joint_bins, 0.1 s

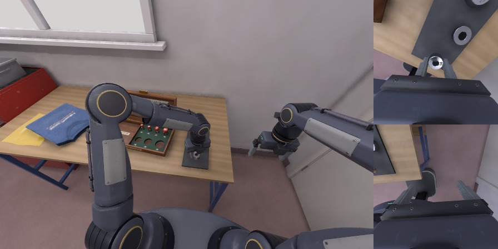R joints 1 5 3 109 -22 68 10, 378 -267 991, 0 0 -100, 0 -100 0, 110. L joints -13 43 23 102 -41 56 86, 416 12 870, 0 0 -100, 43 -90 0, 37. Torso joints 467. Base. Head 8 47. Camera 51 10 1481, 67 10 -73, 14 -99 0

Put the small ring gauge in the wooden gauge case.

128 128 128 128 128 128 128 255 137 122 126 130 130 127 125 63 128 128 128 128 128 128
